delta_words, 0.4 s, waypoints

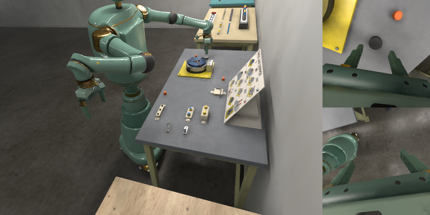R -342 531 688, 0 100 0, -32 0 -95, 110. L 312 737 1620, 0 100 1, 6 -1 100, 62. Base. Camera 805, -6 63 77, 100 10 0

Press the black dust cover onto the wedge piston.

R right 0 L down 43 near 2 tipnear 1 B500500500
